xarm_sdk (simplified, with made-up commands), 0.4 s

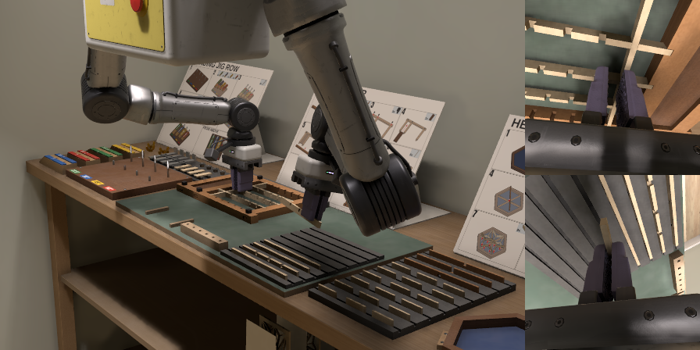R 271 -31 107, -25 7 -97, -94 22 26, 4. L 401 386 42, 0 0 -100, 0 100 0, 13. Base. Camera -652 -1125 581, 57 78 -27, 80 -59 -1
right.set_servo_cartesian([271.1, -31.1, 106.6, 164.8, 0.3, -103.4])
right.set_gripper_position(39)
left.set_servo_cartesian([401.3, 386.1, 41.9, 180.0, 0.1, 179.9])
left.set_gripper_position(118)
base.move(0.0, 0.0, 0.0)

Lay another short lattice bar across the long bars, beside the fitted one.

right.set_servo_cartesian([278.0, -9.7, 118.5, 151.2, 0.4, -115.1])
right.set_gripper_position(3)
left.set_servo_cartesian([401.2, 385.9, 39.8, 180.0, 0.2, 179.9])
